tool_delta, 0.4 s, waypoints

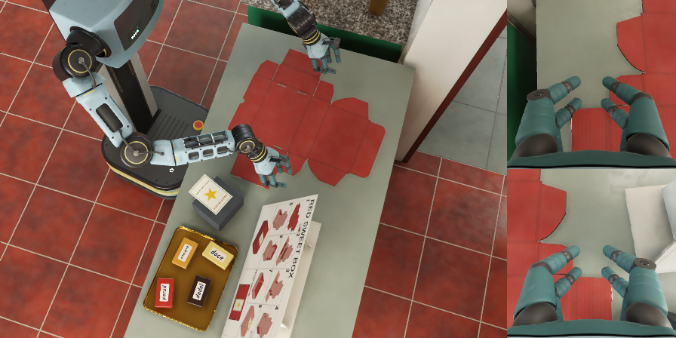R 85 1632 580, 52 82 -23, -40 0 -92, 30, tips 19 -23 131, 19 23 131, -19 23 131, -19 -23 131. L 260 1631 984, 53 82 -23, -40 0 -92, 29, tips 19 23 131, 19 -23 131, -19 -23 131, -19 23 131. Base. Camera 1685, 0 94 35, 100 0 0

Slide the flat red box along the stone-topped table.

R481500525500500500499t500500500i500500500m500500500r500500500 L481503525500500500501t500500500i500500500m500500500r500500500 B500500500
